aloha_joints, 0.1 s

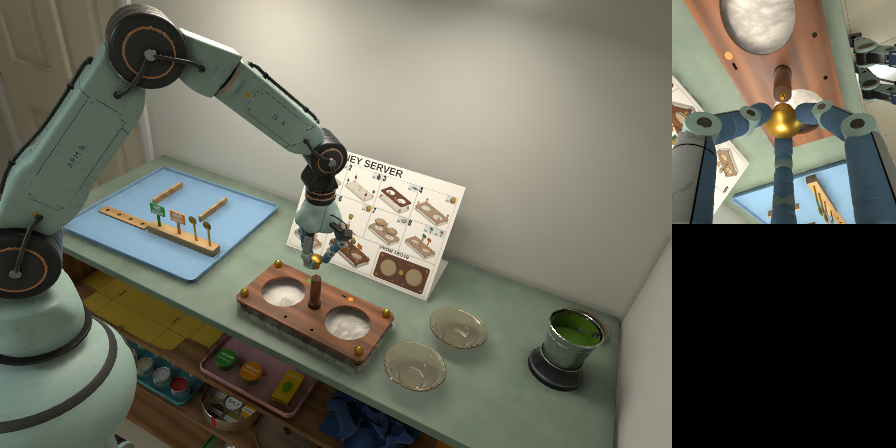R joints 37 28 99 4 49 -166, 402 -302 182, -1 1 -100, -59 81 1, 26, tips 0 -21 146, 17 10 146, -19 10 146. Torso joints 308. Base. Camera -315 -695 831, 74 36 -56, 48 -87 7
[0.643, 0.483, 1.735, 0.076, 0.858, -2.896, 0.18, 0.000, -0.021, 0.146, 0.017, 0.010, 0.146, -0.019, 0.010, 0.146, 0.308, 0.000, 0.000, 0.000]

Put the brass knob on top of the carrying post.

[0.643, 0.486, 1.733, 0.076, 0.856, -2.895, 0.08, 0.000, -0.006, 0.139, -0.002, 0.000, 0.135, 0.000, -0.002, 0.134, 0.308, 0.000, 0.000, 0.000]
